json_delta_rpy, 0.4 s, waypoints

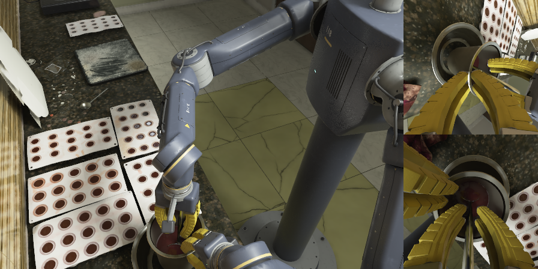R 551 242 949, 5 11 -99, 91 -41 0, 21. L 524 306 958, 35 -57 -74, 39 -63 67, 2. Camera 563 640 1677, -13 -70 -71, -99 17 1

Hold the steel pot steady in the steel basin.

{"right": {"position": {"x": -1.7, "y": -9.8, "z": 70.0}, "rotation": {"roll": 0.7, "pitch": -0.2, "yaw": 0.0}, "grip": 0.18}, "left": {"position": {"x": 0.0, "y": 0.0, "z": -0.5}, "rotation": {"roll": 0.2, "pitch": 0.0, "yaw": 0.0}, "grip": 0.24}}
